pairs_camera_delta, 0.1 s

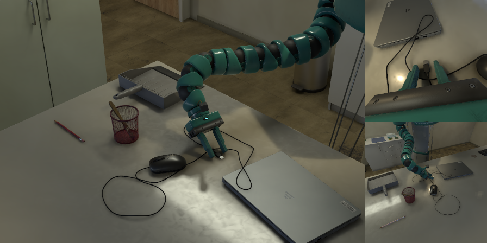R 110 94 1855, 43 88 -19, -84 31 -44, 38. Camera 1136, -1 -83 -56

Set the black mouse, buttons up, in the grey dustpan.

position x=-2 y=-14 z=-5 rotation rx=+0.0 ry=-0.1 rz=+0.1
